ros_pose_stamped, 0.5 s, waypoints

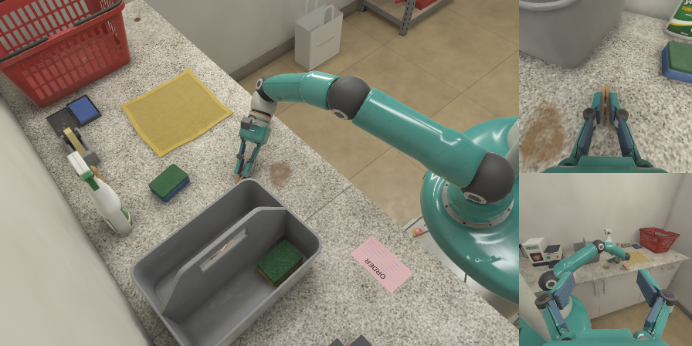R 265 -113 435, 30 95 -12, 95 -30 5, 96. L 518 525 23, -37 74 -55, 90 45 -1, 11. Camera -56 841 958, 47 -30 -83, -62 -78 -7
right_pose: {position: {x: 0.2648, y: -0.1131, z: 0.4353}, orientation: {x: -0.593, y: -0.455, z: -0.546, w: 0.378}}
right_gripper: {position: 0.0960}
left_pose: {position: {x: 0.5176, y: 0.5254, z: 0.0232}, orientation: {x: -0.465, y: -0.748, z: -0.246, w: 0.404}}
left_gripper: {position: 0.0110}

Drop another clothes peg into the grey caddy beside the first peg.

right_pose: {position: {x: 0.2647, y: -0.1132, z: 0.4354}, orientation: {x: -0.593, y: -0.455, z: -0.546, w: 0.378}}
left_pose: {position: {x: 0.5139, y: 0.5416, z: 0.0866}, orientation: {x: -0.475, y: -0.744, z: -0.252, w: 0.396}}
left_gripper: {position: 0.0002}
